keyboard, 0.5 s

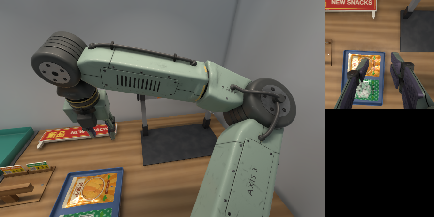R -180 302 337, -6 94 33, 98 0 18, 45. Base. Head 9 33. Camera 1349, 0 55 84, 100 0 0

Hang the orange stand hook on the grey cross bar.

> a118 f31 s57 k1
